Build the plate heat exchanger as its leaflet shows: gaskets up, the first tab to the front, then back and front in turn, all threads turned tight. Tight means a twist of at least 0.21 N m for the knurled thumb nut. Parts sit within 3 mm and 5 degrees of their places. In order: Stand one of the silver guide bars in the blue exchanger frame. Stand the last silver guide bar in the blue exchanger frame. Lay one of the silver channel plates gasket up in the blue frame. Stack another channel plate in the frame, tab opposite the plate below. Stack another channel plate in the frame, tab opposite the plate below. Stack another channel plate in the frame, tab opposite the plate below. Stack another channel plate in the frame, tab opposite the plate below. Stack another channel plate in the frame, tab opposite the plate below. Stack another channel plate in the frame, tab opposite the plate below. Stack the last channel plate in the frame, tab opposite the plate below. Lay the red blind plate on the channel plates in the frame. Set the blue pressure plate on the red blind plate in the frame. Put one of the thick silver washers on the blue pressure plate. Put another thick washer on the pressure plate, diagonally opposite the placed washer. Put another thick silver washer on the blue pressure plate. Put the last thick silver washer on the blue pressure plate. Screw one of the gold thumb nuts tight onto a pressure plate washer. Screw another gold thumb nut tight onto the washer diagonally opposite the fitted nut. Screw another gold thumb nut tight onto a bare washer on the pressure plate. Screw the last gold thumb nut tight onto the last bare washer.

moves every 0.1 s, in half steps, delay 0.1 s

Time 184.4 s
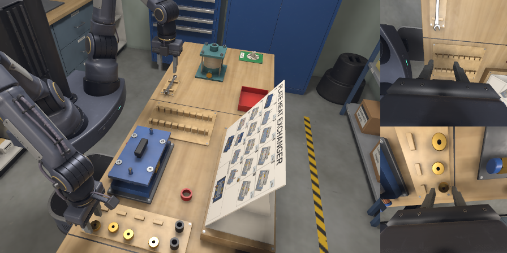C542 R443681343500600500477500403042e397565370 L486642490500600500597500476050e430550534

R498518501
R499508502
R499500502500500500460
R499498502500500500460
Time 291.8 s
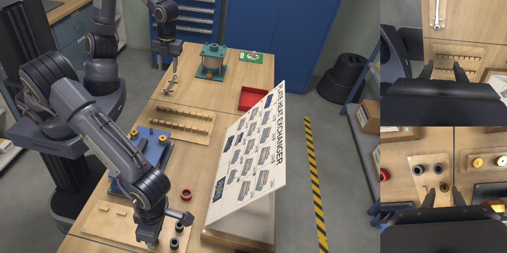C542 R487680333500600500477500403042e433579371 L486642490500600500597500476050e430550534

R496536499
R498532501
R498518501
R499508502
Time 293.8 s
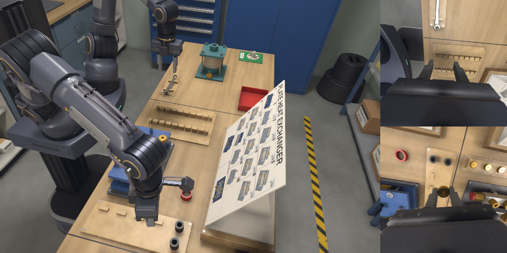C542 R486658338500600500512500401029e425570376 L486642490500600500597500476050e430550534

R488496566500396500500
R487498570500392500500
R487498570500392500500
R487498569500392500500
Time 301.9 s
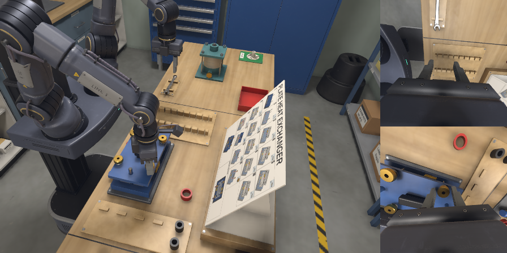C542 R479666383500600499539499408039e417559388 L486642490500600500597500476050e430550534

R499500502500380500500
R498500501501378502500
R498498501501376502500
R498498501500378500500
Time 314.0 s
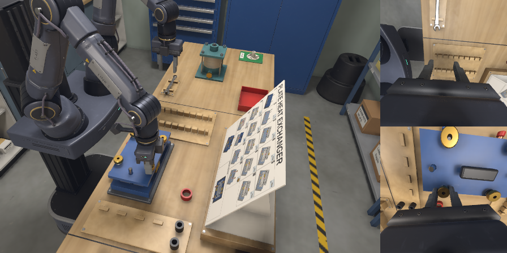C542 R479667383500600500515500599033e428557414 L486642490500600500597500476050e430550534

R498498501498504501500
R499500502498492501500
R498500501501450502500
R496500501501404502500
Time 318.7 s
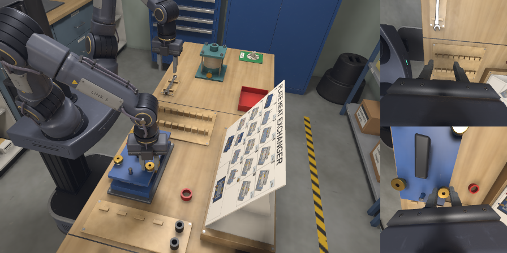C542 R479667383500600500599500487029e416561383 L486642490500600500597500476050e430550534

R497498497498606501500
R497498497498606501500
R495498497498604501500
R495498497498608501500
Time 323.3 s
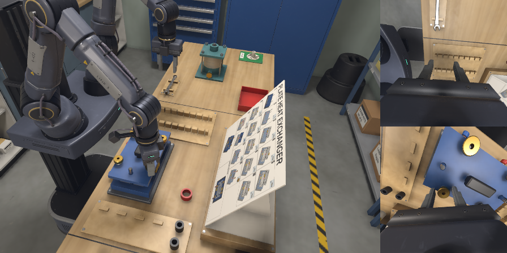C542 R479667383500600500468500595042e426556410 L486642490500600500597500476050e430550534

R498474501500498500500
R494464502499488498500
R488462501500474500500
R478472504500448500500
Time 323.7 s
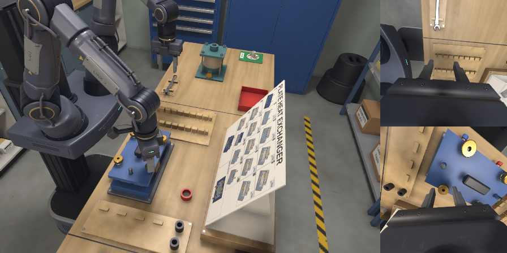C542 R478661383500600500463500593042e423555409 L486642490500600500597500476050e430550534

R471484507500424500500
R463494509500410500500
R461498508500406500500
R459500508500402500500
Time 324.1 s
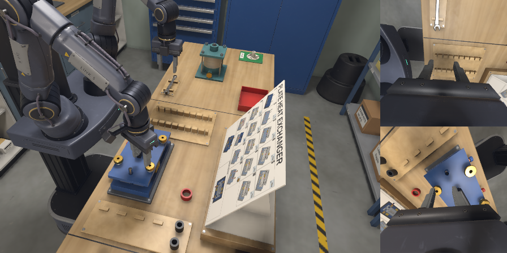C542 R472658385500600500419500559042e414552405 L486642490500600500597500476050e430550534

R459500508500402500500
R461500509501404502500
R461498509501406502500
R459498510500406500500
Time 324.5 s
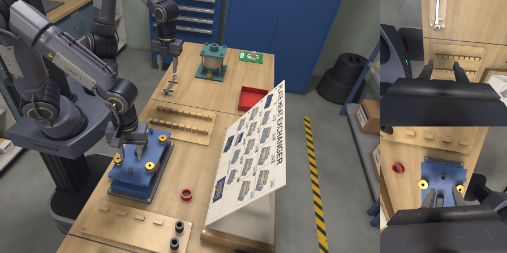C542 R464659386500600500400500491042e404551399 L486642490500600500597500476050e430550534

R459498510500404500500
R463500509500404500500
R465502508500402500500
R474506505500410500500
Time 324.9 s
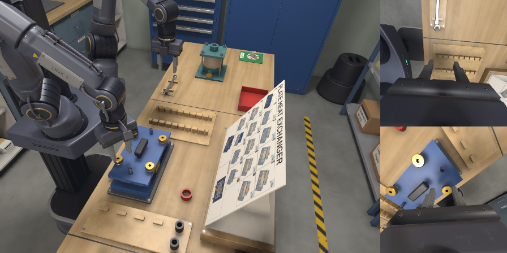C542 R456659388500600500430500429042e396551396 L486642490500600500597500476050e430550534

R483512505500418500500
R492516502500442500500
R496520501500468500500
R498522501
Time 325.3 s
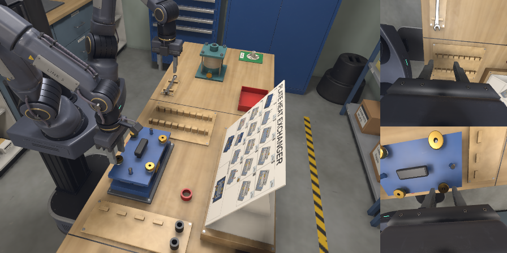C542 R453662389501600500476500403042e394552395 L486642490500600500597500476050e430550534

R496524501500496500500
R498518501
R498510501
R498504501
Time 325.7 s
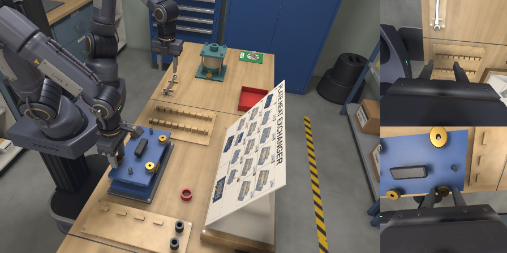C542 R453666389500600500478500402042e398552395 L486642490500600500597500477050e430550534

R498500501500502500460
R500500500500500500460
R500498500500500500460
hold
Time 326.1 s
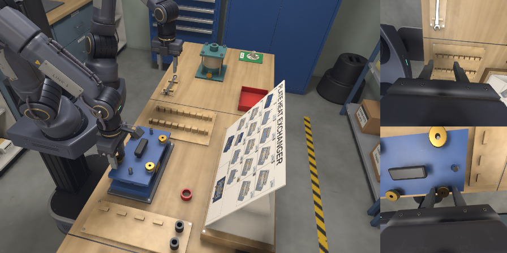C542 R453667389500600500478500403036e399552395 L486642490500600500597500476050e430550534

R499498502500500500464
hold
hold
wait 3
R498498501500522500500
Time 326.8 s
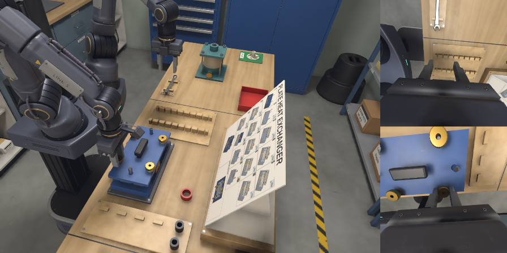C542 R453667389500600500478500403028e399552395 L486642490500600500597500476050e430550534

R498498501500544500500
R498498501500554500500
R498498501500554500500
R498498501500542500500
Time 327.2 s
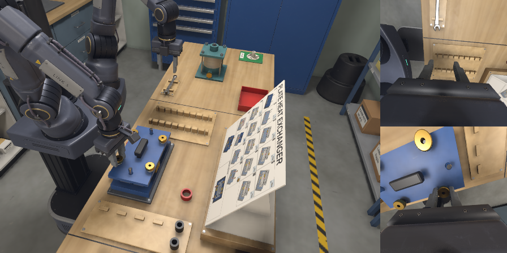C542 R453667389500600500450500414028e399552395 L486642490500600500597500476050e430550534

R498498501500488500500
hold
hold
hold
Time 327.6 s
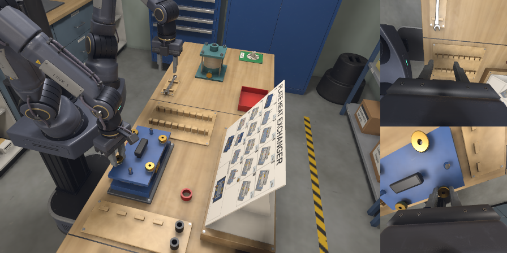C542 R453667389500600500450500414027e399552395 L486642490500600500597500476050e430550534

hold
R498498501500504500500
R498498501500510500500
hold
R498498501500508500500
hold
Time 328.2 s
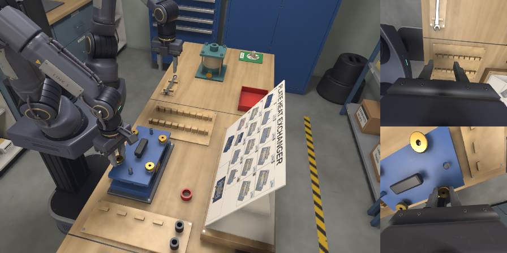C542 R453667389500600500447500415027e399552396 L486642490500600500597500476050e430550534

hold
R498498501500504500515
hold
hold
hold
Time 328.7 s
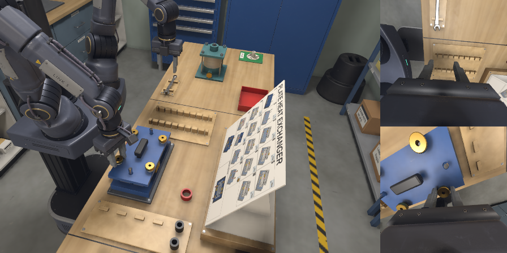C542 R453667389500600500446500416040e399552396 L486642490500600500597500476050e430550534

R500496500
R498484501
R498468499
R495450491500492500500
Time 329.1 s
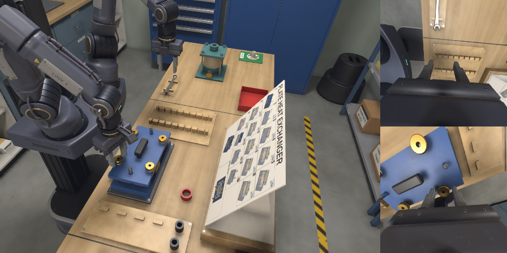C542 R453664389500600500445500416042e398552395 L486642490500600500597500476050e430550534

R492438479500482500500
R486432452500466500500
R478434427500456500500
R473436410500460500500
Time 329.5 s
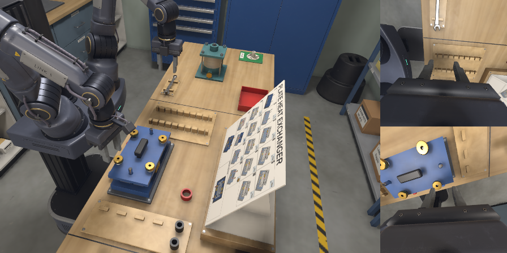C542 R450650379500600501465501406042e384552394 L486642490500600500597500476050e430550534

R472444412500472500500
R478456432
R485472456498496501500
R494486481
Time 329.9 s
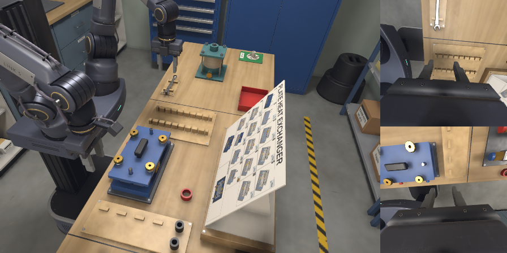C542 R446641365500600501477501403042e379552393 L486642490500600500597500477050e430550534

hold
hold
hold
hold
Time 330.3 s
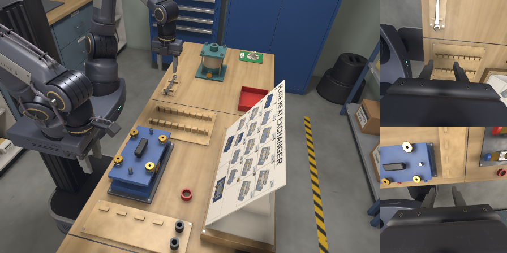C542 R445640364500600500478500403042e379552393 L486642490500600500597500476050e430550534

hold
hold
hold
hold
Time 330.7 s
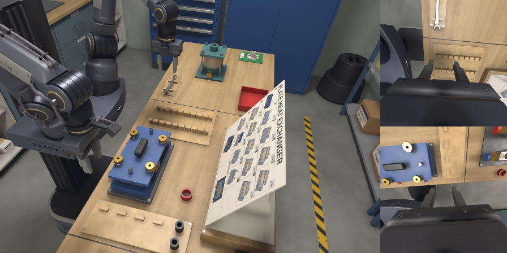C542 R445640364500600500478500403042e379552393 L486642490500600500597500476050e430550534

done
